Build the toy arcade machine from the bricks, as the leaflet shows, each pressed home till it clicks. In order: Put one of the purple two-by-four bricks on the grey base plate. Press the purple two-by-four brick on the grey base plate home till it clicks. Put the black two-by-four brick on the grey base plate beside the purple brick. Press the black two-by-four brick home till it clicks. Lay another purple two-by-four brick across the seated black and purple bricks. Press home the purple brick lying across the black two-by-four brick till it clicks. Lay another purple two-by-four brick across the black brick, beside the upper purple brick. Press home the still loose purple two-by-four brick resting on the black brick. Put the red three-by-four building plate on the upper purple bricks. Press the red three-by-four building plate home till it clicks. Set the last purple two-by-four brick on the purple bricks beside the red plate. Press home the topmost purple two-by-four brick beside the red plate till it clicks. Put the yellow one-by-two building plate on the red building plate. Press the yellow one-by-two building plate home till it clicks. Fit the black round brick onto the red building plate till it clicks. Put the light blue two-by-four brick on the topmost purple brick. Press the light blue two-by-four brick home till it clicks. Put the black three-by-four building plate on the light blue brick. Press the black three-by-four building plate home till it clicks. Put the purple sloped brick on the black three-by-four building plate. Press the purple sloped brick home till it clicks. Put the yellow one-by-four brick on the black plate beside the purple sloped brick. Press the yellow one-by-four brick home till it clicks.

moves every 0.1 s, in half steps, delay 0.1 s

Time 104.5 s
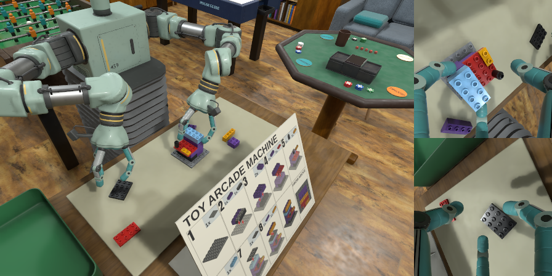C543 R438642355489586449518552584063t500461647i534520647m466520646e378582362 L494638395468586461447450432085t500551647i542473647m458473647e525595487

hold
hold
L499480502505500496500
L496464502514500493500
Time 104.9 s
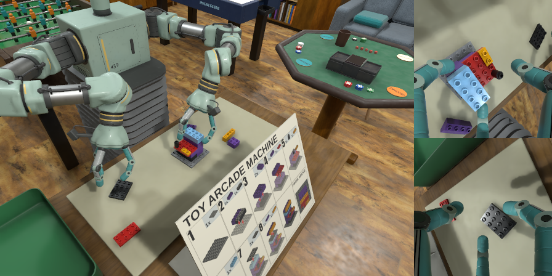C543 R438642355489586449518552584063t500461647i534520647m466520646e378582362 L493637395469587461446450432087t500551647i544474647m456474647e525594487

L489454505523502487500
L480458508530502484500
L470468513532502480500
L462480518535502480500
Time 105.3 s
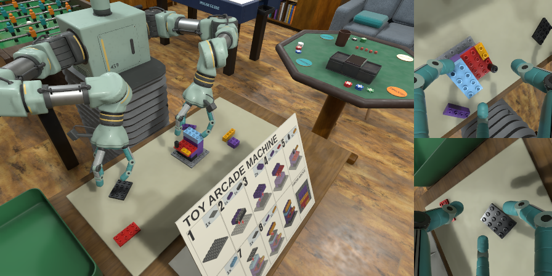C543 R438642355489586449518552584063t500461647i534520647m466520646e378582362 L491630397476594476442467426087t500551647i545474647m456474647e518582480

L457490522535502480500
L460498521532502480500
L468510515527502484500
L481520511520502487500
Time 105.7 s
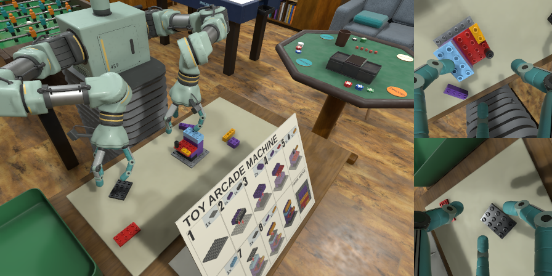C543 R438642355489586449518552584063t500461647i534520647m466520646e378582362 L484630400487599496439489422087t500551647i545474647m456474647e508575471

L491526506
L497526505505500496500
L497528505
L492532504
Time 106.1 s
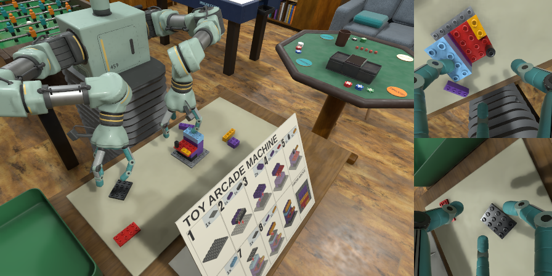C543 R438642355489586449518552584063t500461647i534520647m466520646e378582362 L483634400490599501438495422087t500551647i545474647m456474647e506575469

L489540505
L487548506
L489542505i499501502
hold
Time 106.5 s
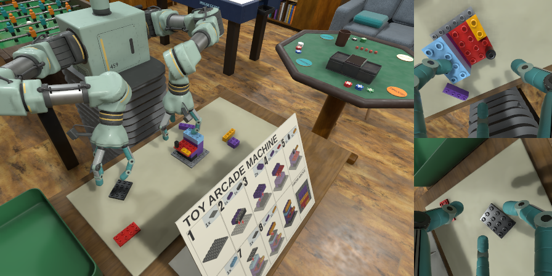C543 R438642355489585449518552584063t500461647i534520647m466520646e378582362 L482637400495600499438496421089t500551647i548472643m456474647e506576468

Li497503505
hold
Li496504506
R503502499 L496532507i496505506
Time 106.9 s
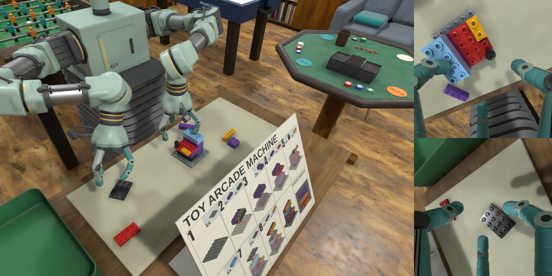C543 R438642355489586449518552584063t500461647i534520647m466520646e379583362 L482637400497600499438497421089t500551647i547472643m456474647e505576468

R514518497 L498518506
R526536493502500501500 L502504504i496505506
R529548493e534522499 L505490503i496505505
R522548495e527518499 L505478503
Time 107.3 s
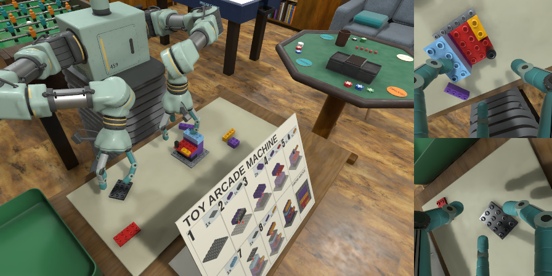C543 R441648354489586450518551584063t500461647i534520647m466520646e382585362 L483635400495600501438497421087t500551647i544474648m456474647e505575468

R509538501e519510500 L502470504i498504502
R502526504t500505500i496498500m504498500e508516498 L499460504
R498512506t500506500i490494500m510495500e506512499 L498458506i501499498
R499506504t500506500i491495500m509495500 L498462506i502497497
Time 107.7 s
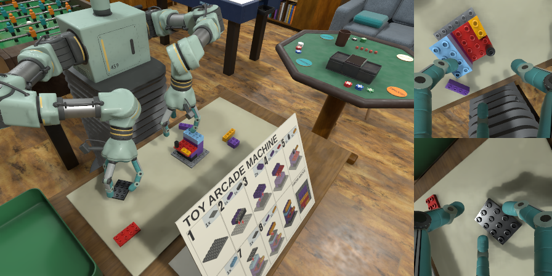C543 R442654354489586450518551584054t500465647i531518647m469518647e384587362 L483630400491600501438495422084t500552647i542477650m456474647e505573469

R501502503t500506500i495497500m504498500 L499476504i503497497
R499504502500502500500t500503499i498499499m502499499
Rt500506498i494497498m506497498
Ri494497498
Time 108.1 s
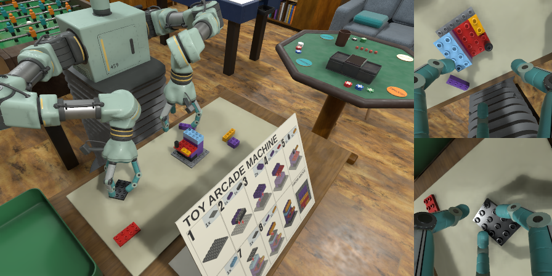C543 R442655354489586450519551584040t500471646i524513646m476514646e384588362 L483627401490599501438495422087t500552647i545474647m456474647e504571469

Rt500504499
R501498503t500502500i497498500m502498500
Rt500498502i504503502m496502502
R501496503 L503498509499500502500
R501492503t500498501i505504502m496503502 L521502533491492503500
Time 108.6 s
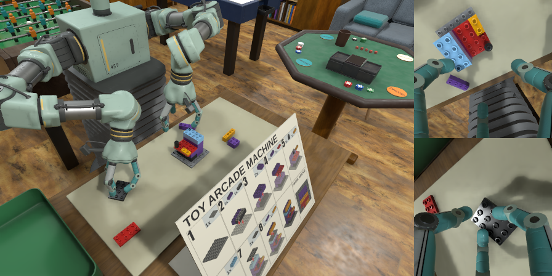C543 R442655354489586450519551584035t500473646i522512646m478512646e384588362 L483627401490599501438495422087t500552647i545474647m456474647e504571469

R502484504i505504502m496503502 L542506566482484505500
R509462511500498500500 L566508596476476508500
R523438520500494500500i501502500m499501500 L574510613472472510500
R537434534498482499500i499499499m501500499 L576512617470470509500
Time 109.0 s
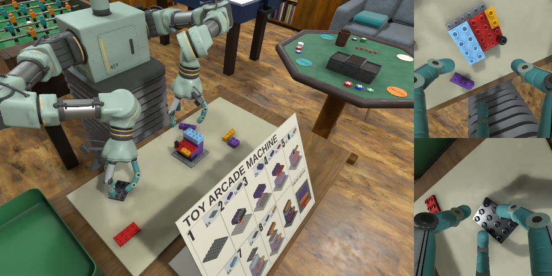C543 R443653354489586450518551584043t500472647i526515648m474515648e384587362 L489629409488599492444487418087t500552647i545474647m456474647e517573482

R551448546500470500500i498498499 L575512619470470509500
R560464551499460502500m501499500 L573512618470470509500
R566468553500456500500 L574514616472470510500
R567470554500456500500 L574514613472472510500
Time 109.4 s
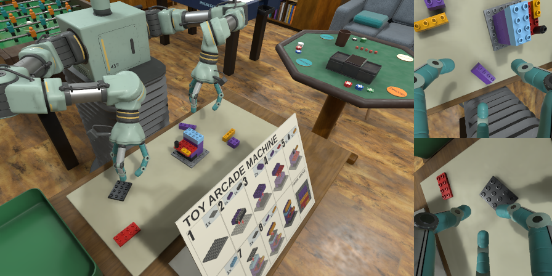C543 R451643361496586449506551586041t500472647i525514647m475515647e389581364 L502631429486595471461468413087t500552647i545474647m456474647e533581512

R566470556500456500500 L570514608473474508500
R565472555500456500500 L556510590477478506500
R565472555500456500500 L540506567483484503500
R564472552500456500500 L521502538491490503500
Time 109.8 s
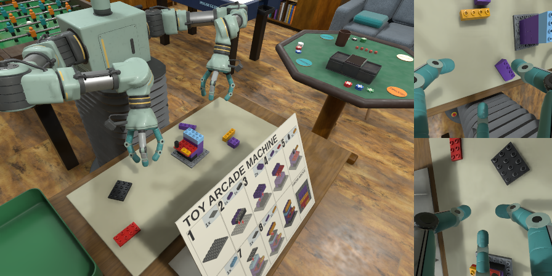C543 R463638370510586450482551584041t500472647i525514647m475514647e397578366 L515633447488588454478452415087t500552647i545474647m456474647e537591543

R565472550501456498500 L509500516
R565472550501456498500
R565472550501456498500
R564472552500456500500
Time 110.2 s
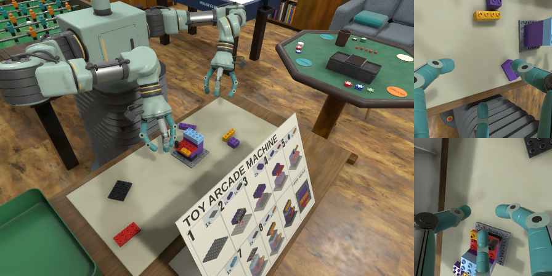C543 R477633381524586455458551575041t500472647i525514647m475514647e405575369 L518634452489585449482448417087t500552647i545474647m456474647e536594551

R566470553500456500500
R564470552500458500500
R562474551501460498500
R553484543499470497500
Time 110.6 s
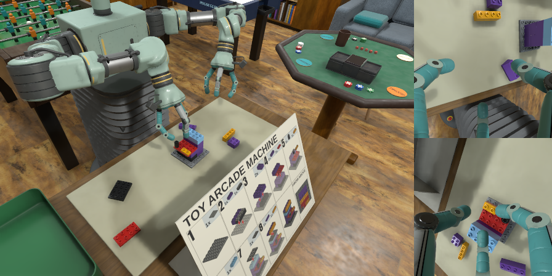C543 R488629389534586462441551563041t500472647i525514647m475514647e410574372 L518634452489585449482448416087t500552647i545474647m456474647e536594550

R542496535
R524504521
R509506511500498500500
R499504502
